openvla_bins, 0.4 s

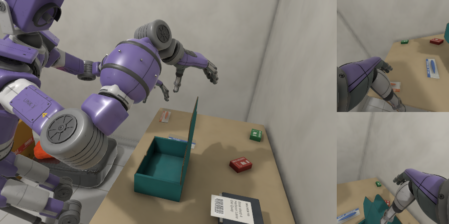R 78 -91 707, 12 68 72, 92 -34 17, 96, tips 15 -12 123, 21 106 124, 4 106 125, -13 107 122. L -63 -61 1137, 2 97 22, -95 9 -31, 96, tips 15 12 123, 21 -106 124, 4 -106 125, -13 -107 122. Base. Camera 591, 8 -89 -45

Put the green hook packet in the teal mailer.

128 128 128 128 128 128 255 128 128 128 128 128 128 128 128 128 128 128 128 128 128 128 128 128 128 255 128 128 128 128 128 128 128 128 128 128 128 128 225 141 88
